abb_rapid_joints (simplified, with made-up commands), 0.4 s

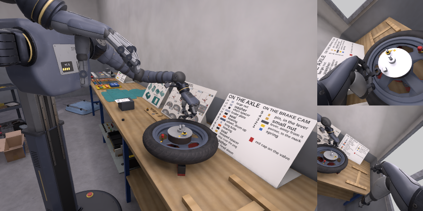R joints 87 79 -63 126 91 -59 15, 470 -241 459, 21 14 -97, 79 55 26, 96, tips 15 -11 124, 21 103 125, 4 105 126, -13 105 122, -28 103 103. L joints 35 48 -36 91 65 -59 -12, 585 278 160, 1 -2 -100, -82 57 -2, 2, tips 17 -34 106, 18 -57 108, 6 -45 62, -10 -42 56, -22 -42 51. Torso joints 807. Base. Camera 694 -568 523, -29 89 -34, 95 32 2
T_ROB_R: MoveAbsJ [86.6,79.2,-62.5,126.0,91.2,-59.3,15.4], v10, fine, tool0;
T_ROB_R: g_MoveTo 96.0;
T_ROB_R: Set_thumb [15.2,-10.6,123.6];
T_ROB_R: Set_index [20.9,103.0,125.1];
T_ROB_R: Set_middle [3.7,104.8,125.6];
T_ROB_R: Set_ring [-12.8,105.0,121.7];
T_ROB_R: Set_little [-27.6,103.1,102.9];
T_ROB_L: MoveAbsJ [35.4,48.1,-36.4,90.6,64.8,-59.2,-12.1], v10, fine, tool0;
T_ROB_L: g_MoveTo 2.0;
T_ROB_L: Set_thumb [17.4,-34.2,105.9];
T_ROB_L: Set_index [18.4,-57.1,107.8];
T_ROB_L: Set_middle [6.4,-45.3,62.4];
T_ROB_L: Set_ring [-9.8,-42.3,55.8];
T_ROB_L: Set_little [-22.0,-42.1,50.9];
Set_torso [807.0];
Set_base [0.0,0.0,0.0];

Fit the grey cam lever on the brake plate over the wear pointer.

T_ROB_R: MoveAbsJ [86.6,79.3,-62.5,126.2,91.2,-59.3,15.5], v10, fine, tool0;
T_ROB_R: Set_thumb [15.2,-10.9,123.2];
T_ROB_R: Set_index [20.9,104.5,125.0];
T_ROB_R: Set_middle [4.5,104.8,125.6];
T_ROB_R: Set_ring [-12.8,105.8,121.7];
T_ROB_R: Set_little [-27.4,102.8,103.1];
T_ROB_L: MoveAbsJ [43.2,36.1,-41.4,80.3,65.8,-61.4,-22.6], v300, fine, tool0;
T_ROB_L: g_MoveTo 0.0;
T_ROB_L: Set_thumb [17.8,-41.1,102.6];
T_ROB_L: Set_index [19.5,-49.3,103.3];
T_ROB_L: Set_middle [6.5,-44.5,62.9];
T_ROB_L: Set_ring [-9.9,-42.1,56.1];
T_ROB_L: Set_little [-21.7,-42.1,50.7];
